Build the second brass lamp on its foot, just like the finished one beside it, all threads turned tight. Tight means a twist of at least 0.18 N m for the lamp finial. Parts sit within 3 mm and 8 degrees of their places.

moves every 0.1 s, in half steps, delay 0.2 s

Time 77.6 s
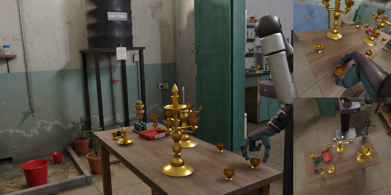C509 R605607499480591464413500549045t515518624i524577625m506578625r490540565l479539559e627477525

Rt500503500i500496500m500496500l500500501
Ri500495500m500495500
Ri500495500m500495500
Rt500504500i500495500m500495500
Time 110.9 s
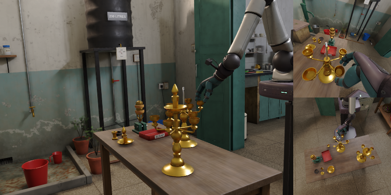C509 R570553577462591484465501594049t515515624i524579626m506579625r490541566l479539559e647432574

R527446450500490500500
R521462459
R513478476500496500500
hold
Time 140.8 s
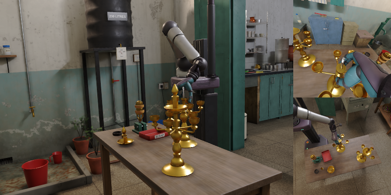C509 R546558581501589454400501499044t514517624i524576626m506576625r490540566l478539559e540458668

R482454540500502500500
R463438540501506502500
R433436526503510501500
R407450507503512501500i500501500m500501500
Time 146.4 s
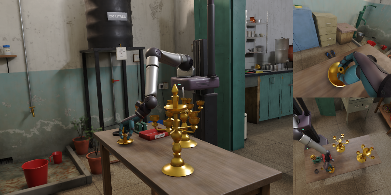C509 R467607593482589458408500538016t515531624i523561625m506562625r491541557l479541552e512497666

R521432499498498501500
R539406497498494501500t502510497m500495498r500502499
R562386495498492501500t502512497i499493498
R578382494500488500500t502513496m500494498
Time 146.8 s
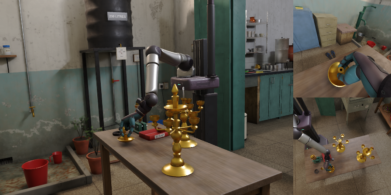C509 R470597593483589457407500537015t515531624i523561625m506562625r490543556l478541551e513491667

R591384493500488500500
R595388492500486500500
R597388491500488500500
R597386491500488500500
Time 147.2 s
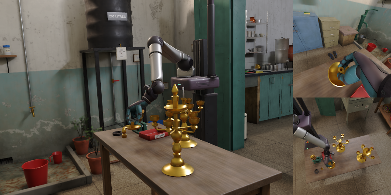C509 R482582591485588456405500532015t515531624i524561625m506562625r490543556l478541551e517476670

R592382491500490500500
R587380493500490500500
R582376492500490500500
R580374493500490500500
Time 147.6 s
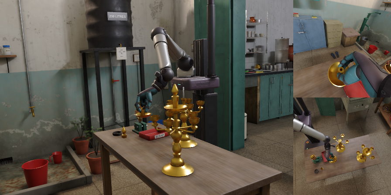C509 R498563589488588455403500526015t515531624i524561625m506562625r490543556l478541551e524463674

R580374491502490499500
R581376490500490500500
R587380488500490500500
R593386488500488500500
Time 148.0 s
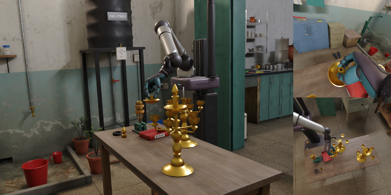C509 R508546588490589455402500521015t515531624i524561625m506562625r490543556l478541551e530453680

R603396485500484500500
R613410484500482500500
R620432481500478500500
R624452480499478498500
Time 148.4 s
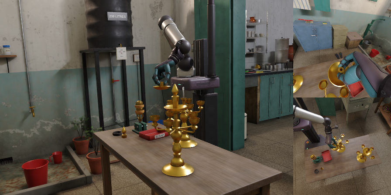C509 R523530585493589454401500514015t515532624i524561625m506562625r490543556l478541551e537446684

R612478482500478500500
R595502486500482500500
R567518491500486500500
R541526496
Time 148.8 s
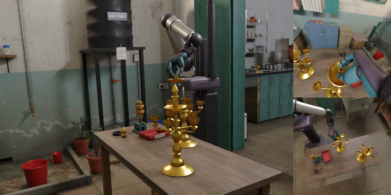C509 R541525581498589454400500503015t515531624i524561625m506562625r490543556l478541551e541445683

R519520500
hold
hold
hold
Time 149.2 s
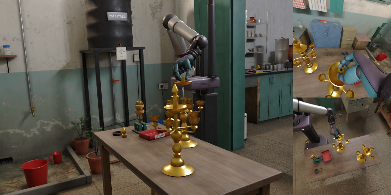C509 R546529580500589454400500499015t515531624i524561625m506562625r490543556l478541551e542446680

Rt503513496
hold
hold
R501500502504500501500
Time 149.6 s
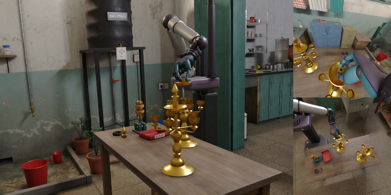C509 R546529580500589454400500499015t516531624i524561625m506562625r490543556l478541551e542446680

R500502500510500499500
R500508500510500499500
R502510499508500499500
R501512502
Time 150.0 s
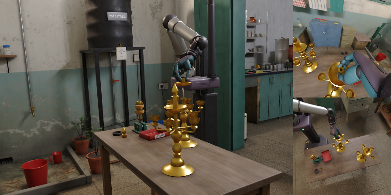C509 R546530580501591458400501499015t516531624i524561625m506562625r490543556l478541551e542447679

R501510504
R501506504
hold
hold
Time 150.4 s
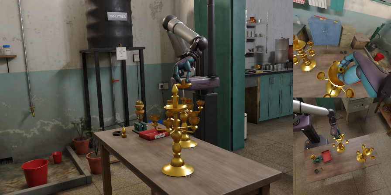C509 R546532580501591459400500499015t516531624i524561625m506562625r490543556l478541551e542448678

hold
R501510504
R501524504
R501546504
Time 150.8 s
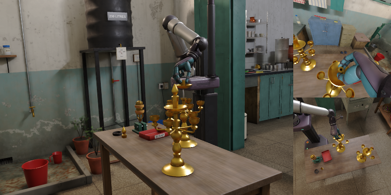C509 R546533580501591459400500499015t516531624i524561625m506562625r490543556l478541551e541448677

R503560503
R501562504
R501562504t499509498i499494499m500496499
Rt499503499i500498499m500498499
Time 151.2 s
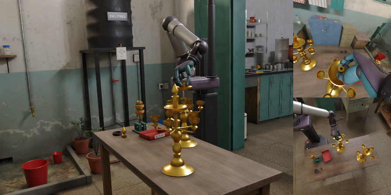C509 R546542580501591459400500499015t517532624i524561625m506562625r490543556l478541551e541451674

R501512504t500499500i500501500m500501500
Rt501497500i500504500m500503500
Rt501496500i500505500m500505500
Rt499494500i500507500m500506500r500498504l500500503
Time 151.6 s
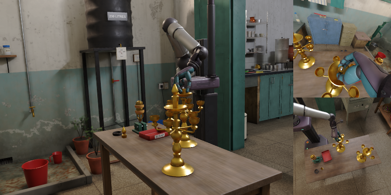C509 R546545580501591459400500499019t517530624i524563626m506564625r490543556l478541551e541453672

Rr500499503l500499503
Rr500498506l501498506
Rt499499500r500499504l500499503
Rr500500504l500500503
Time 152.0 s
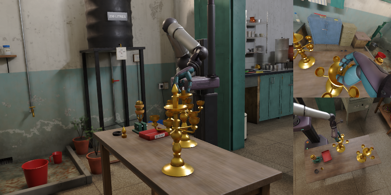C509 R546545580501591459400500499031t516524624i524570626m506570625r490542560l478540555e541453672

Rr500500502l500500502
Rr500500502
Rr500500502l500500501
Rr500500502l501500501
Rr500499501
R499498504r500499501
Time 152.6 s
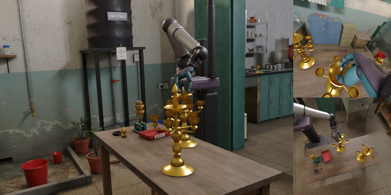C509 R546545580501591459400500499031t515524624i524570626m506570625r490541566l479540559e541453672

R497492516l500499501
R490486531500502500500t500499500i500501500m500501500
R468484554503508501500
R441488574504516501500t500498500i500501500m500502500
R415496585506524500500
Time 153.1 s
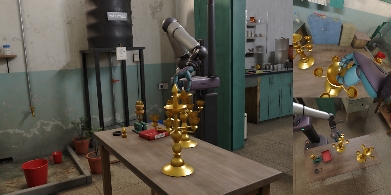C509 R543543585500591459400500501033t515523624i524571626m506571625r490540566l479539560e540451675

R399506586508530499500t500498500i500502500m500502500
R389516583510534499500
R386522578510538499500t500498501i500502500m500502500
R383526577510544499500
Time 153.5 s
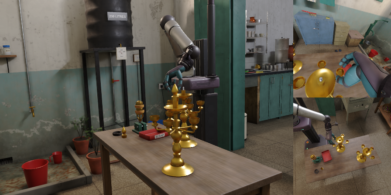C509 R530544596495593463401500514036t515521624i524572626m506573625r490540566l479539560e537447683

R383526577509548497500t500498500i500502500m500502500
R384526579511552496500
R386524580511554496500t500498500i500502500m500502500
R387522582511558494500
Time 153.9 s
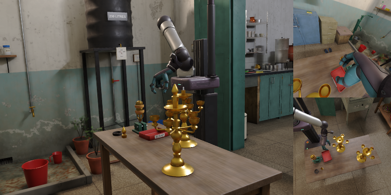C509 R512548608488595470407501537041t515519624i524575626m506575625r490540566l479539560e532448685

R387522582511558494500i500501500
R386522585510556492500t500499500
R386520585510552492500
R386522587508548493500
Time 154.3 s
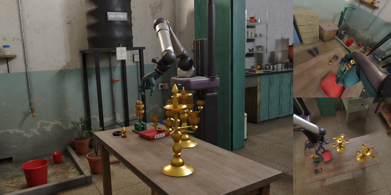C509 R494552620484597479423500563044t515517625i524576626m506576625r490540566l479539560e526451687

R388520586508544493500i500501500m500501500
R393520582506538494500
R401516575506532494500
R421514560504524494500
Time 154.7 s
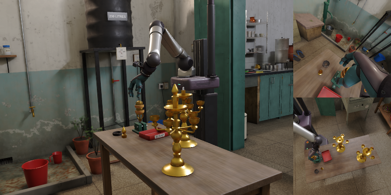C509 R475556635484598489442500582045t515517625i524577626m506577625r490540566l479539560e519455690

R443510543
R469506526
R486502514500504500500
hold
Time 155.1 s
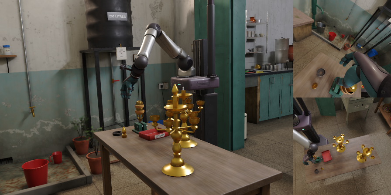C509 R466558641486599491449500586045t515517625i524577626m506577625r490540566l479539560e514457692

hold
hold
R501498504
hold
B500505500
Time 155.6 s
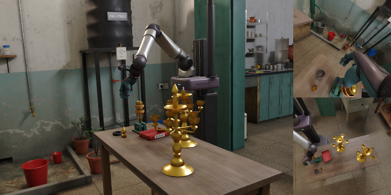C509 R465558642485599491450500587045t515517625i524577626m506577625r490540566l479539560e514458693

B499515500
B498528500
B497540500
B497550500
B496557500
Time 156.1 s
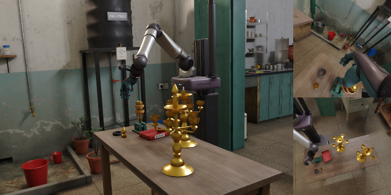C509 R469558634485599491450500587045t515517625i524577626m506577625r490540566l479539560e518457684

B496562500
B496566500
B496568500
B496567500
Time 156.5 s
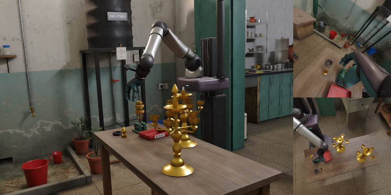C509 R478558614485599491450500587045t515517625i524577626m506577625r490540566l479539560e528458661

B495564500
B496558500
B496551499
B497543500
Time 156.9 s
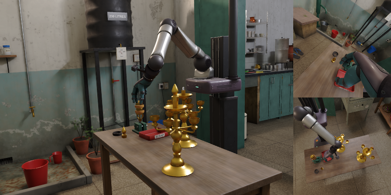C509 R490558588485599492450500587045t515517625i524577626m506577625r490540566l479539560e539457637

B498533500
B499521500
B499509500
hold
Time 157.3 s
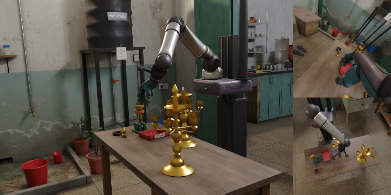C509 R496558573485599492450500587045t515517625i524577626m506577625r490540566l479539560e545457624

hold
hold
hold
hold
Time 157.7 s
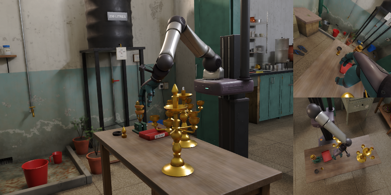C509 R497558573485599491450500587045t515517625i524577626m506577625r490540566l479539560e545457623

hold
hold
R500488506
R498478513500504500500t500499500
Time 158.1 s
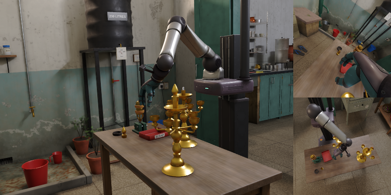C509 R497558573485599491450500587045t515517625i524577626m506577625r490540566l479539560e545458623

R486476532501510497500
R470484553501518497500t500499500i500501500m500501500
R449506573502526495500t500499500
R435526587502534493500t500498500i500502500m500502500
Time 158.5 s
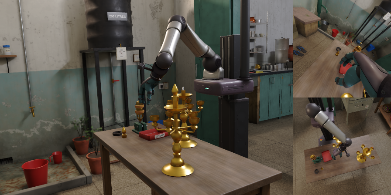C509 R494555577486599493455500589046t515516625i524577626m506578625r490540566l479539560e545456625

R428546595503540490500
R426558598503542490500t500497500i500503500m500502500
R429568599503546490500t500498500
R433576598502548493500t500498500m500502500
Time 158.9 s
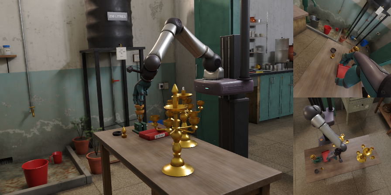C509 R484562591489599497474500597051t515514625i524580626m506580625r490540566l479539560e539461629

R436580597501548491500
R438584596501544491500
R438584594500540489500
R438582594501534491500
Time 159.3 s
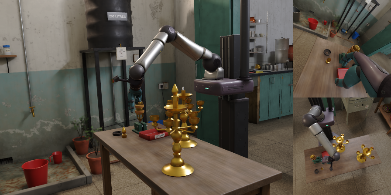C509 R474574606494600500499500600053t515513625i524581626m506581625r490540566l479539560e530472632

R441576586499530492500
R449570573497524492500
R462556556498518494500
R475544538
